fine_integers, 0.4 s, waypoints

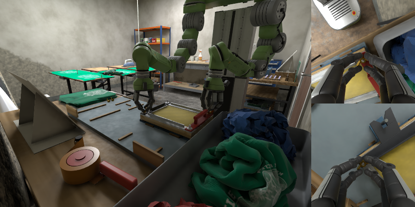R 590 -159 90, 0 0 -100, -82 57 0, 3, tips 18 -9 147, 18 9 146, -18 10 147, -18 -9 147. L 399 91 89, 10 0 -99, 46 88 5, 3, tips 18 9 147, 18 -9 147, -18 -10 146, -18 9 147. Base. Camera 1073 334 356, -71 -62 -33, -65 76 -1
58990,-15882,8965,-14643,27793,27,275,1841,-937,14666,1842,938,14644,-1842,986,14680,-1842,-915,14665,39859,9069,8924,7318,29553,392,281,1805,942,14677,1842,-939,14652,-1842,-959,14642,-1842,923,14686,0,0,0

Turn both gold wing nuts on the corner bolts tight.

58990,-15939,8928,-414,31416,20,356,1841,-976,14735,1842,989,14663,-1842,927,14619,-1842,-999,14729,39865,9090,8998,20018,23240,1092,500,1815,1137,14674,1842,-951,14619,-1842,-1050,14648,-1842,1001,14656,0,0,2
